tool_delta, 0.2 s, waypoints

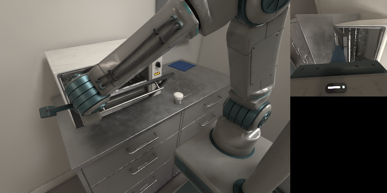R -215 308 384, -42 68 60, -39 -73 55, 0. Camera 1444, -1 55 83, 100 2 0

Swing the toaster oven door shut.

R499552510504500500501
